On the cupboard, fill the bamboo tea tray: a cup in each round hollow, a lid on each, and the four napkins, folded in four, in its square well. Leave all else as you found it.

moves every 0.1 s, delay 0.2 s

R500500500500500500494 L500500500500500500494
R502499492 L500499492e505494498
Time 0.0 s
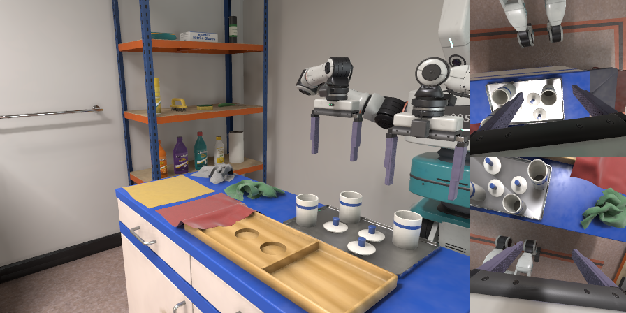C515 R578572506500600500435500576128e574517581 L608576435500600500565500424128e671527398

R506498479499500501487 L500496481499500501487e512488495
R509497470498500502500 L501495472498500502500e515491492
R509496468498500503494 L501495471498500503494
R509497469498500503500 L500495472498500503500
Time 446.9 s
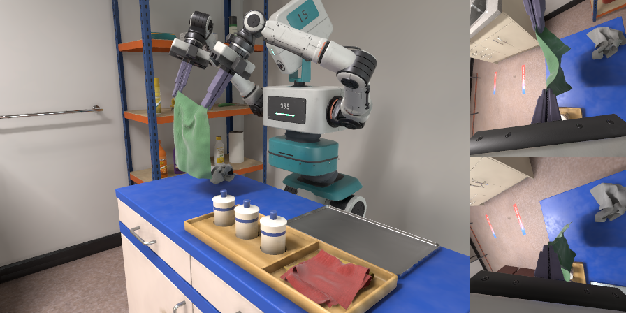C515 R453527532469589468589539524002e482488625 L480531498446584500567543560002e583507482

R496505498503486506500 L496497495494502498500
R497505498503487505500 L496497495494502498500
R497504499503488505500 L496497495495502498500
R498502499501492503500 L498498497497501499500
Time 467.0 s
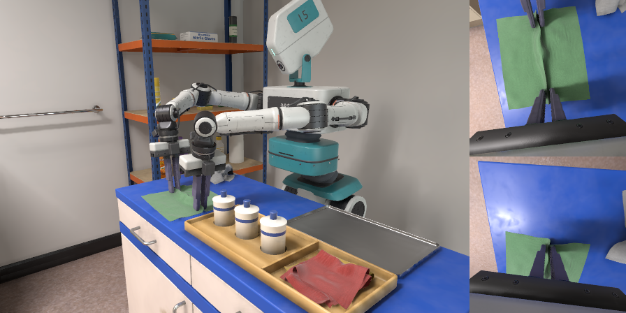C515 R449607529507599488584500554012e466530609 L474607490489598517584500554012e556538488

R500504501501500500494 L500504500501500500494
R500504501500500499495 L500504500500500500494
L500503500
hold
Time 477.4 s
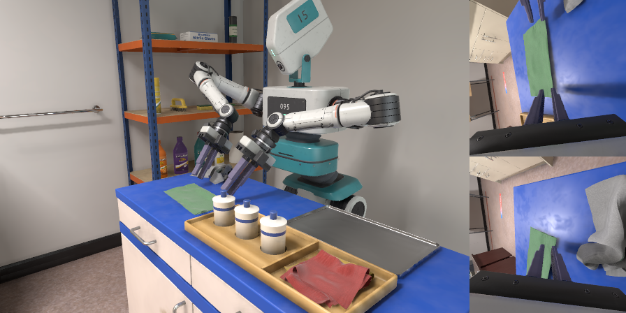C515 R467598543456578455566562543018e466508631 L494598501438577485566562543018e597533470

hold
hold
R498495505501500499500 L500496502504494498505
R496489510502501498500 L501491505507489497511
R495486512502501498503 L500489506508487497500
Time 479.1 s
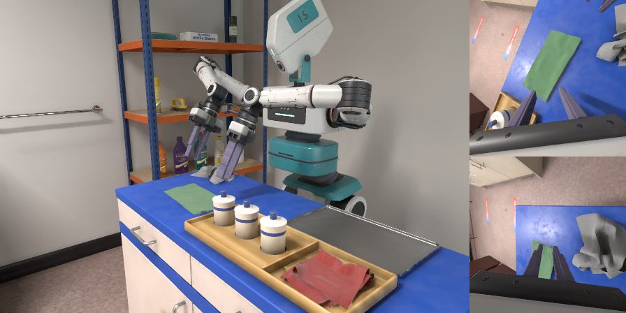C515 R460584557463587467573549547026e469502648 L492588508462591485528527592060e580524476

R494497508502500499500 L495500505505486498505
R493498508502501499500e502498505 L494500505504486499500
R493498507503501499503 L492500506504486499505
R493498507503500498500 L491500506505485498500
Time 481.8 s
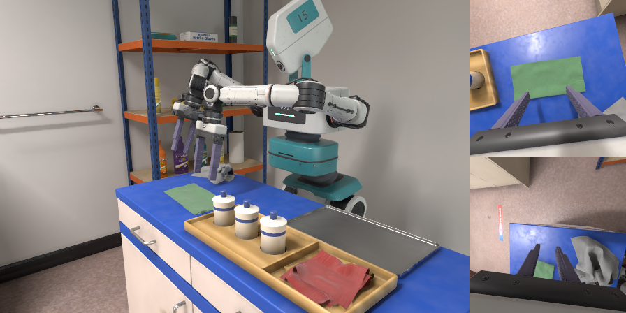C515 R448581569471594481579534551040e469504656 L476592519484598490446500584095e554526493

L501519502e498505500
L501519501
L501517501500501500500
L501510501
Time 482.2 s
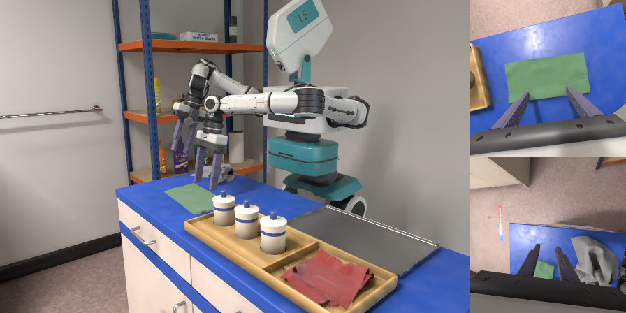C515 R448581569471594481579534551040e469504656 L476600519484598490446500584095e554529492

L500503501
hold
hold
hold
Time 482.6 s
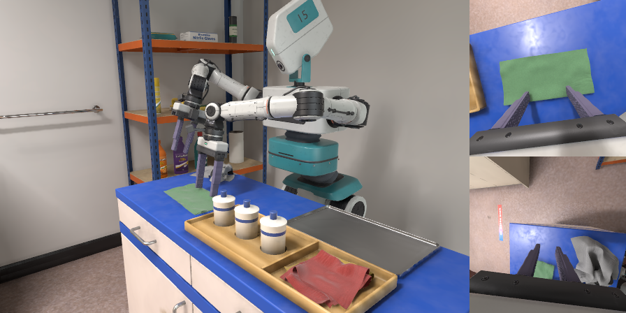C515 R448581569471594481579534551040e469504656 L476604520484598490447500585095e553531492

L499504499
L499507499
L499508499
L499507499
L499506500
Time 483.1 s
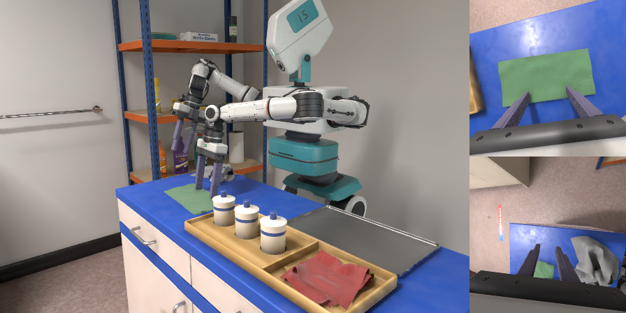C515 R448581569471594481579534551040e469504656 L476606519484598490447500585095e553532492

L500506500
hold
hold
L500505500
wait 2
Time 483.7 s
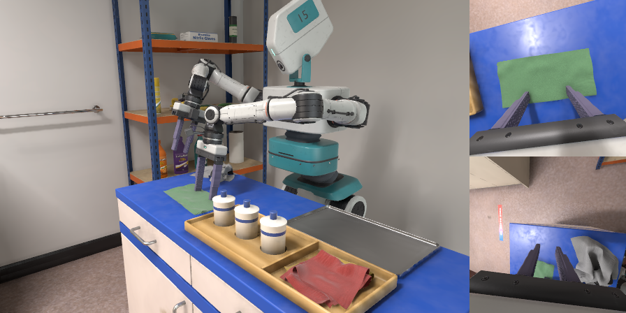C515 R448581569471594481579534551040e469504656 L476607519484598490447500585095e553532492

L501504500500500500490
L500504500500500500490
L500505500500500500490
hold
L501504500500500499495
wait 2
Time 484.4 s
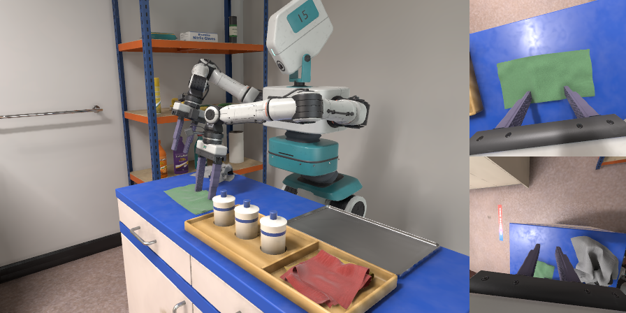C515 R448581569471594481579534551040e469504656 L475607519483598490447500585085e553532492

L501505500
L501505500500500500490
L501505500500500500490
L501504500500500499497
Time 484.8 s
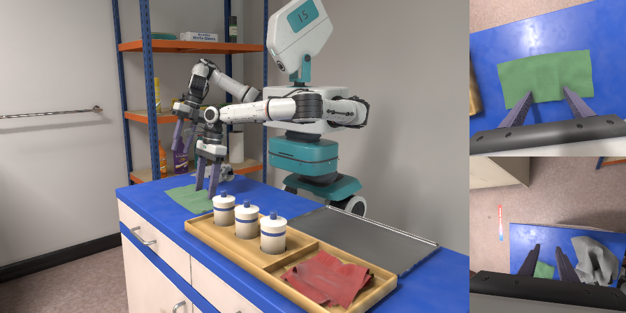C515 R448581569471594481579534551040e469504656 L475607519484598490447500585071e553532492

hold
hold
hold
hold
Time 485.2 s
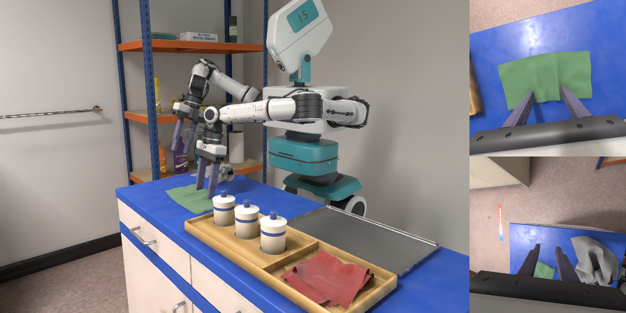C515 R448581569471594481579534551040e469504656 L475607519484598490447500585070e553532492

hold
L501504500500500500490
L501504500500500500490
L501504500500500499495
hold
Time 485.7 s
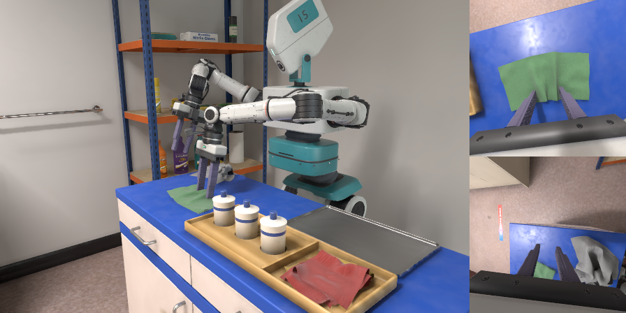C515 R448581569471594481579534551040e469504656 L475607519484598490447500585058e553532492

hold
hold
L501505500500500500490
L501505500500500500490
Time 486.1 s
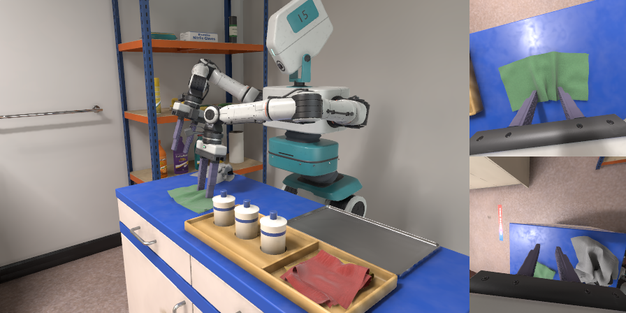C515 R448581569471594481579534551040e469504656 L475607519484598490447500585053e553532492

L501504500500500499497
hold
hold
hold
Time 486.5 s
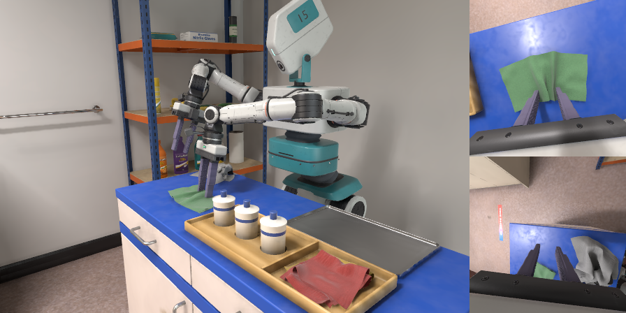C515 R448581569471594481579534551040e469504656 L475607519484598490447500585043e553532492

hold
L501505500500500500500
L501505500500500500490
L501504500500500500490
L501504500500500499495
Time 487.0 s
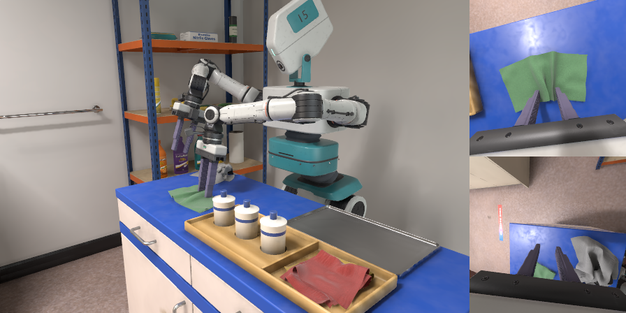C515 R448581569471594481579534551040e469504656 L475607519483598490447500585031e553532492

hold
L501505500
hold
L501504500
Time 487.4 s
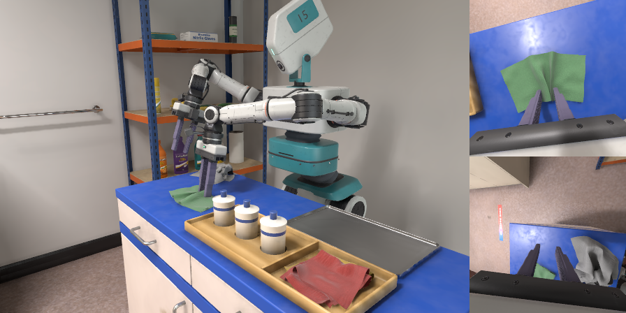C515 R448581569471594481579534551040e469504656 L475607519484598490447500585030e553532492

hold
L501504500500500500490
L501504500500500500490
L501505500500500499497
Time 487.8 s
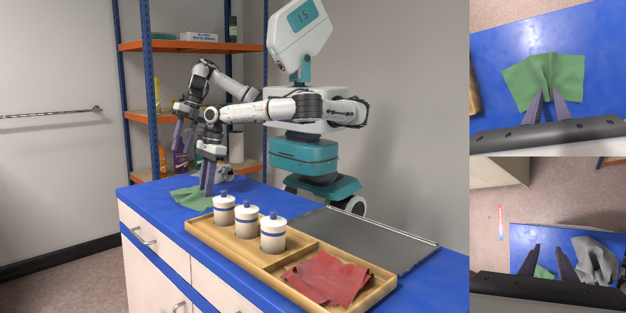C515 R448581569471594481579534551040e469504656 L475607519484598490447500585017e553532492

hold
L501504500501500500497
L501505500501500500497
hold
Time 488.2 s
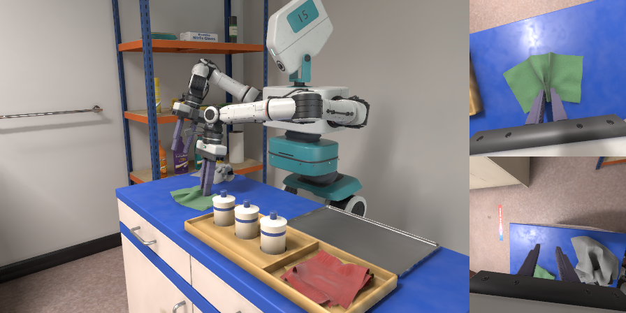C515 R448581569471594481579534551040e469504656 L475607519484598490447500585014e553532492

hold
L501505500500500499494
L501505500500500499494
L501504500
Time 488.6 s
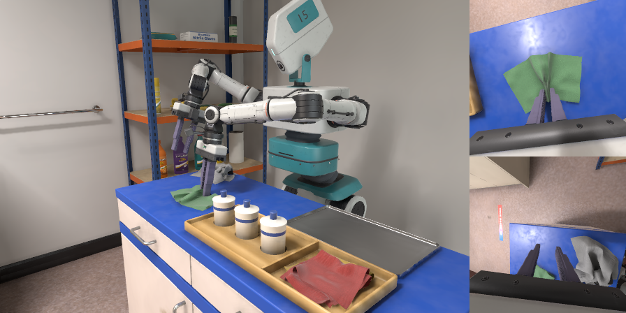C515 R448581569471594481579534551040e469504656 L475607519484598490447500585006e553533492

hold
hold
L501505500
hold
L501504500
hold
hold
L501505500
hold
hold
L501504500
hold
hold
L501505500
hold
hold
L501504500
hold
hold
L501505500
hold
L501504500
hold
hold
L501505500
hold
hold
L501504500
hold
hold
L501505500
hold
L501504500
hold
hold
L501505500
hold
hold
L501504500
hold
hold
hold
L501505500
hold
hold
L501504500
hold
hold
L501505500
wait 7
L501504500500500500512
hold
hold
hold
hold
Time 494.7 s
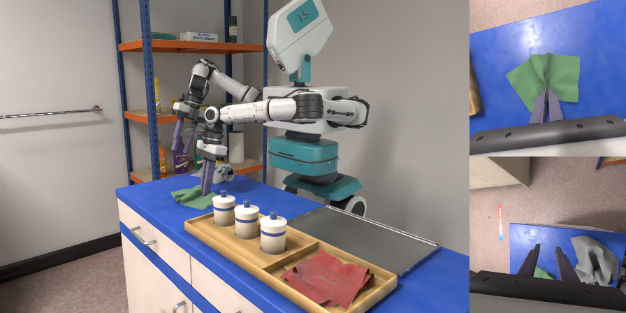C515 R448581569471594481579534551040e469504656 L475607519483598490447500585006e553532492

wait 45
L502503500500500499510
hold
hold
hold
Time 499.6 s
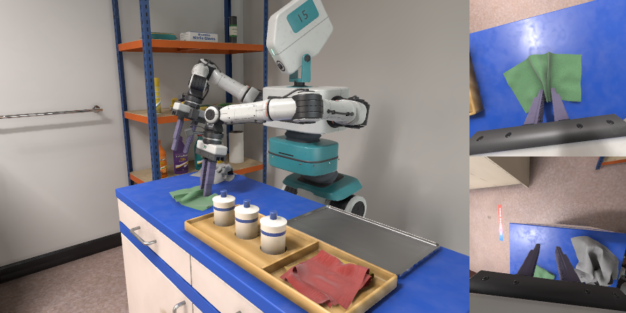C515 R448581569471594481579534551040e469504656 L476607519484598490447500585018e553532492

L500504500500500500510
hold
hold
hold
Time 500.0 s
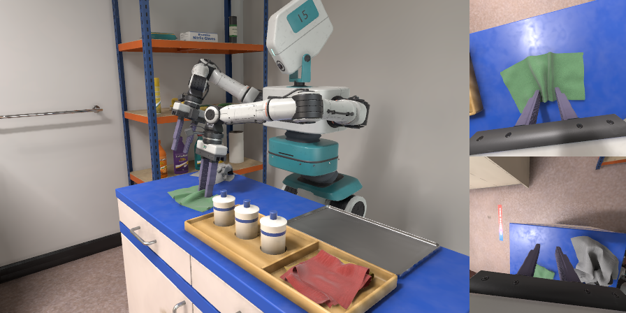C515 R448581569471594481579534551040e469504656 L475607519484598490447500585038e553532492

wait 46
L501504500500500499510
hold
hold
hold
hold
L501504500500500500500
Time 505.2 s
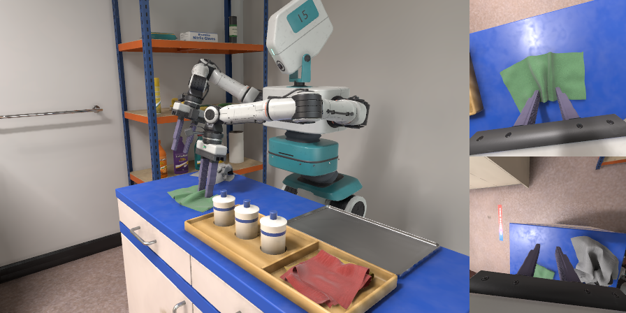C515 R448581569471594481579534551040e469504656 L476607519484598490447500585048e553532492

L501505500500500500510
hold
L501504500
hold
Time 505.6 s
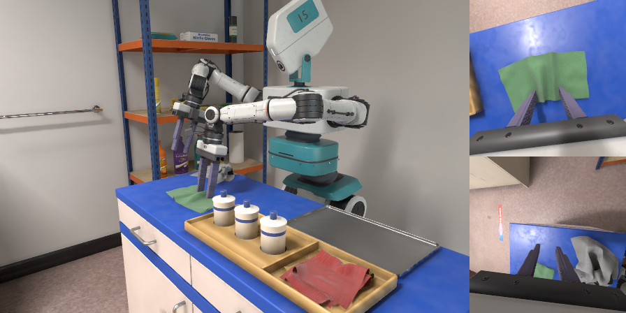C515 R448581569471594481579534551040e469504656 L476607519483598490447500585058e553532492

L501504500500500499510
hold
hold
hold
L501504500500500500510
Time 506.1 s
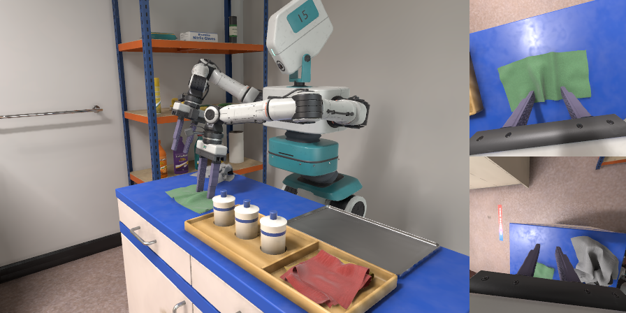C515 R448581569471594481579534551040e469504656 L476607519484598490447500585068e553532492

hold
hold
hold
L501504500500500499510
hold
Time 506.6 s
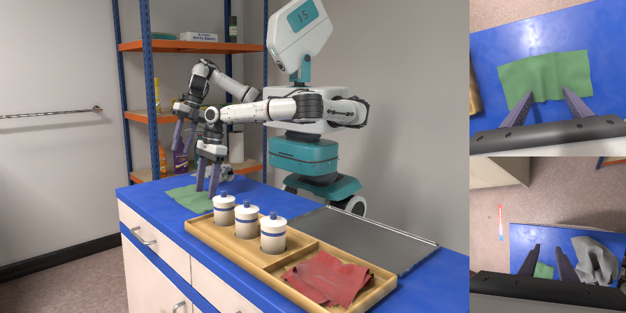C515 R448581569471594481579534551040e469504656 L476607519483598490447500585077e553532492

hold
hold
L500505500500500500511
hold
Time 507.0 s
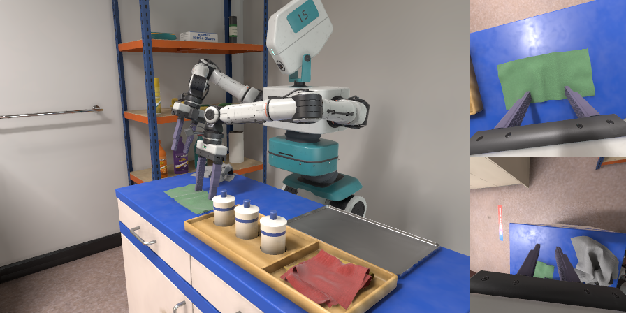C515 R448581569471594481579534551040e469504656 L476607519484598490447500585087e553532492

L501504500
hold
L501504500500500499510
hold
hold
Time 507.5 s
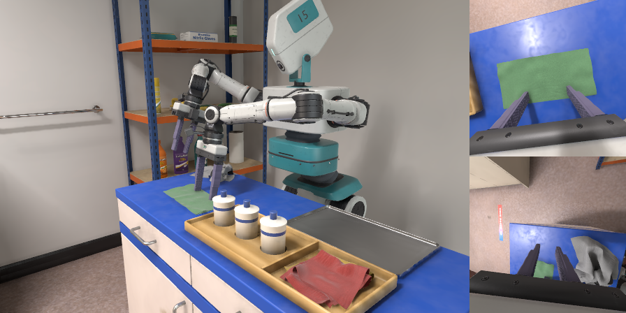C515 R448581569471594481579534551040e469504656 L475607519483598490447500585098e553532492

hold
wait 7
L500497500500500500497
L500493501
L499492501
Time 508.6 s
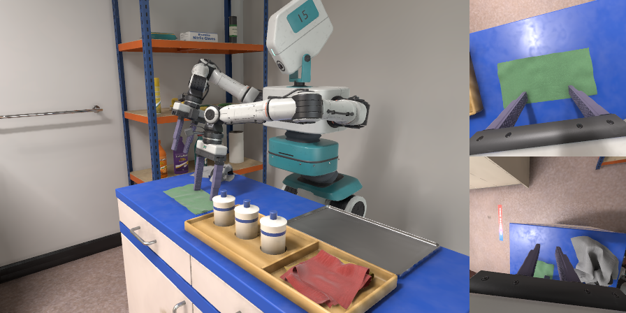C515 R448581569471594481579534551040e469504656 L476607519484598490447500585108e553532492

L499493501500499500500
hold
hold
hold
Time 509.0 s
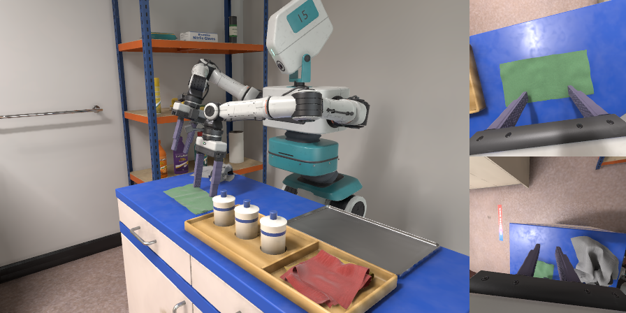C515 R448581569471594481579534551040e469504656 L475604520484598490446500584105e553531492

L500499500500500500473
hold
hold
hold
hold
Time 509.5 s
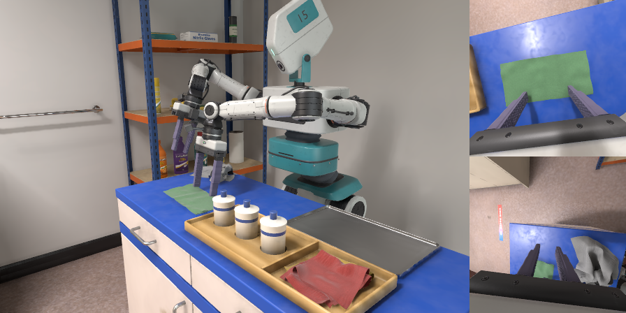C515 R448581569471594481579534551040e469504656 L475604520484598490446500584105e553531492

hold
L500500499500500500472
hold
L500500500
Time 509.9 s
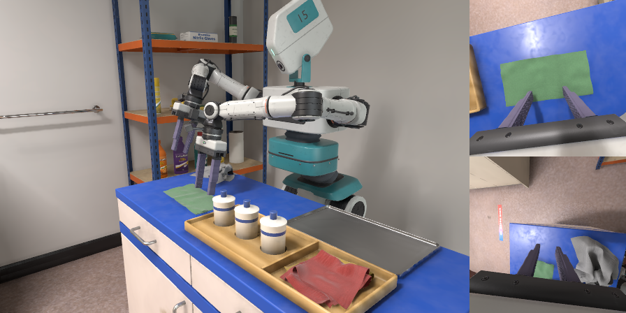C515 R448581569471594481579534551040e469504656 L475604520484598490446500584078e553531492

hold
L500501500
L500503500
L500503500
hold
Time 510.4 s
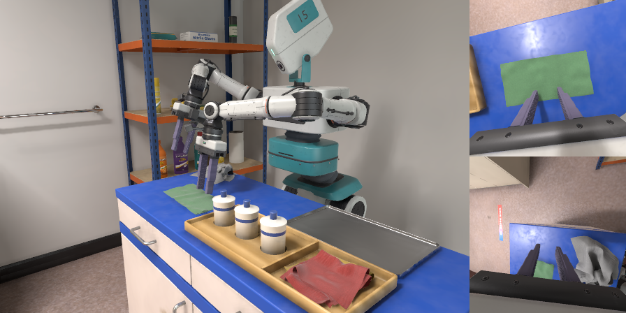C515 R448581569471594481579534551040e469504656 L475604519484598490446500584050e553531492

hold
L500501500
L500504500
L499508499
L499508499
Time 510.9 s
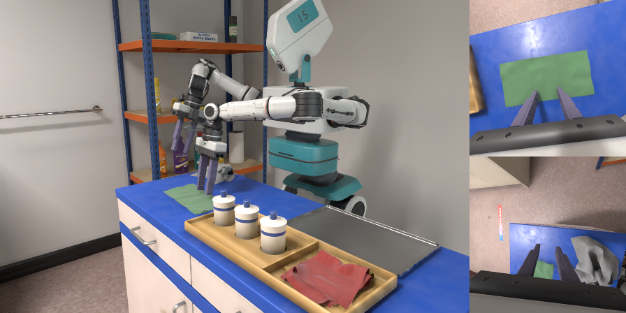C515 R448581569471594481579534551040e469504656 L475605519484598490446500584050e553531492

L499507500
L499506500
hold
hold
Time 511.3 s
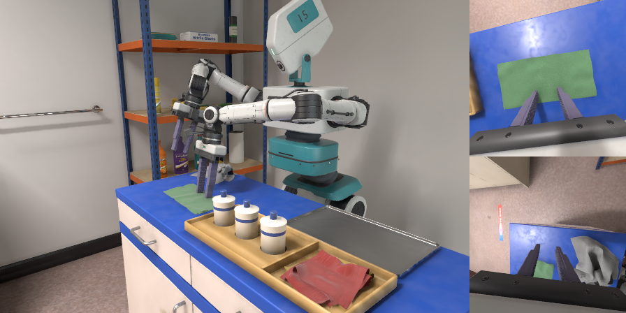C515 R448581569471594481579534551040e469504656 L475607519484598490446500584050e552533492

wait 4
L500505500500500499490
L500505500500500499490
L500505500500500500490
hold
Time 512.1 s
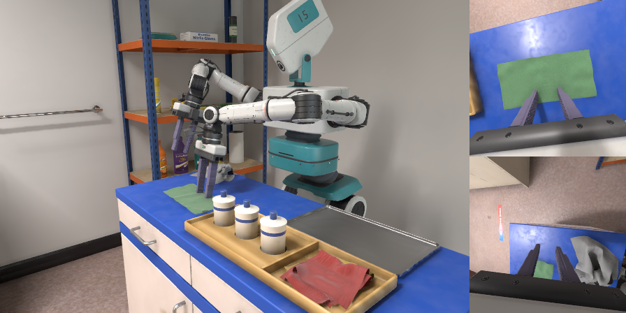C515 R448581569471594481579534551040e468504656 L475607519484598490446500584050e552533493

L501504500500500500497
hold
L501505500
hold
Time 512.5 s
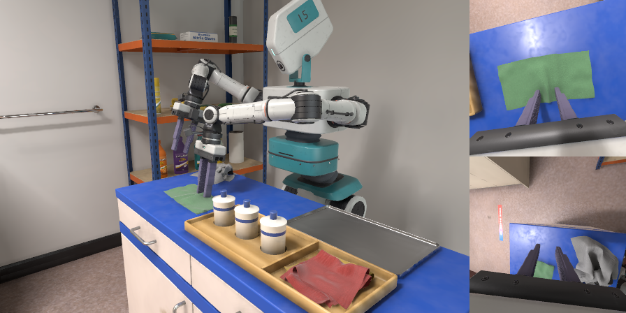C515 R448581569471594481579534551040e469504656 L475607519484598490446500584037e552533492

L501505500500500499490
L501505500500500499490
L501504500500500500497
hold
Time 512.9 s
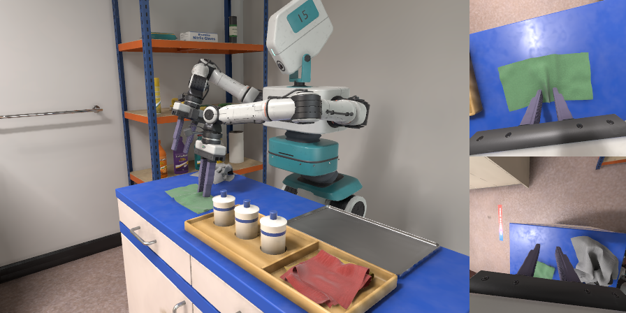C515 R448581569471594481579534551040e469504656 L475607519484598490446500584027e552533493

L501505499
hold
L501504500500500499490
hold
L501505500500500499497
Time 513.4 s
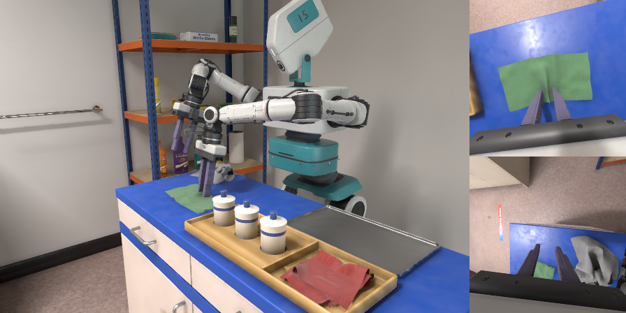C515 R448581569471594481579534551040e469504656 L475607519483598490446500584024e552533492

hold
L501504500
hold
L501505500500500500494
L501505499500500500494
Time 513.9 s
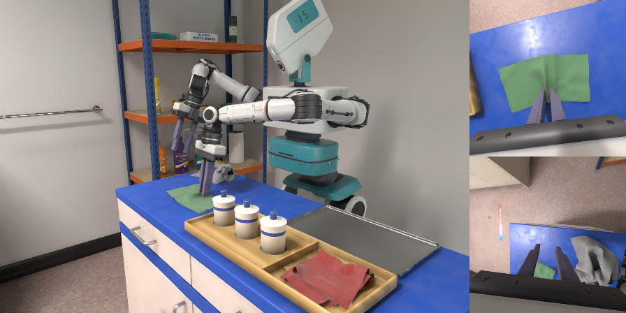C515 R448581569471594481579534551040e469504656 L475607519484598490446500584012e552533493

hold
hold
L501504500
hold
L501505500
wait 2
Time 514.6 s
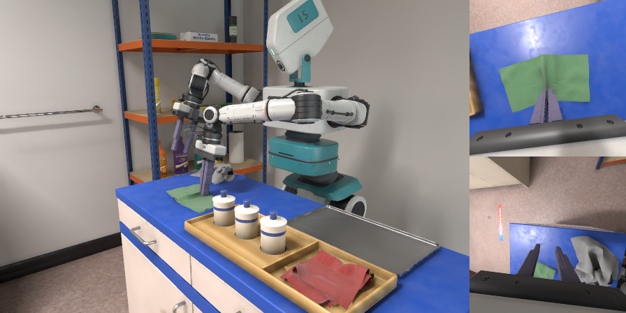C515 R448581569471594481579534551040e469504656 L475607519483598489446500584004e552533492

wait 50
L500497500
L501494500
L500492500
L500493500500500499522
L500494499
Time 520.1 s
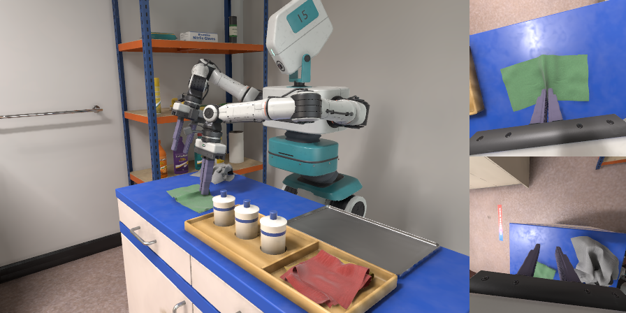C515 R448581569471594481579534551040e469504656 L475606519484598490446500584004e552532493

L500497500500500500540
L500498500500500500540
hold
hold
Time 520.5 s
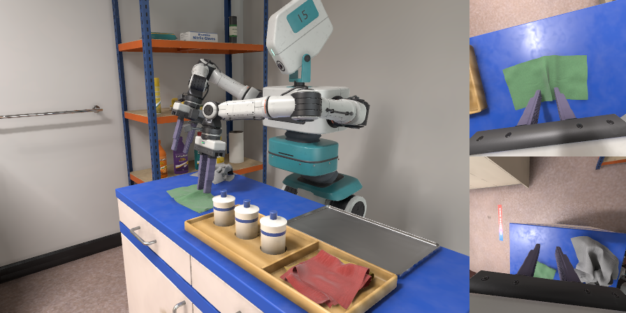C515 R448581569471594481579534551040e469504656 L475604519485598490446500584045e552531493

hold
L498500498
L495500497
L492500495
L488500492
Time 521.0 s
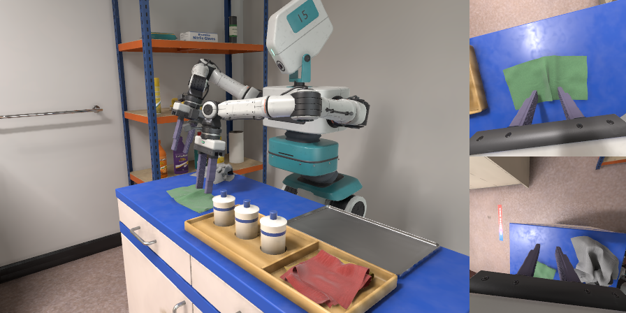C515 R448581569471594481579534551040e469504656 L474603519485598490446501584052e552531493

L485501490
L485501490
L490500493
hold
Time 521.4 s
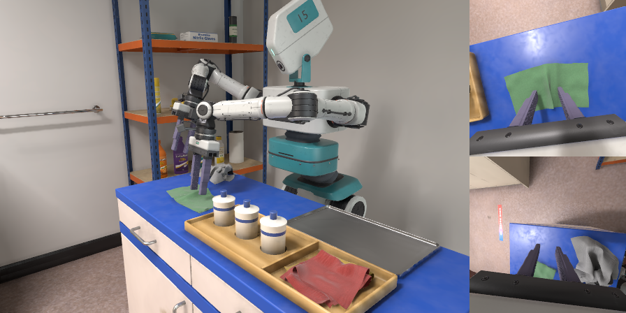C515 R448581569471594481579534551040e469504656 L469603516485598490446501584052e549532496

hold
hold
hold
hold
